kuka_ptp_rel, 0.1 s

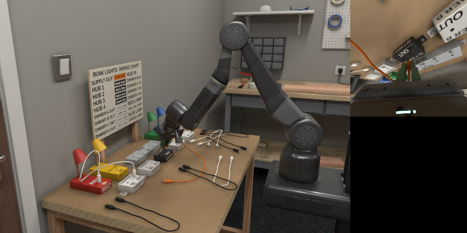R joints -12 44 102 -70 29 114, 628 -3 73, 44 -37 -82, 64 77 0, 12. Torso joints 425. Base. Camera 81 1183 567, 37 -89 -27, -92 -38 -1

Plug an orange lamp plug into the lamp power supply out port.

PTP_REL {A1 0.02, A2 0.16, A3 0.04, A4 -0.33, A5 -0.08, A6 0.36}
GRIP(0.5)
